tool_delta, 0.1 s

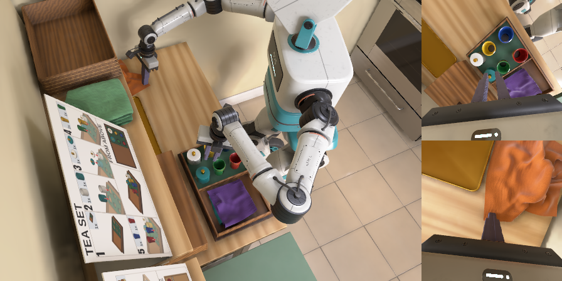R -271 1215 995, -17 98 -11, -56 0 83, 0. L 26 1070 540, -14 99 2, 98 14 -11, 20. Base. Camera 1230, 2 87 49, 100 -3 0

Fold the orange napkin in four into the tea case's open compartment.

R475494499500497500500 L500500500 B500500500
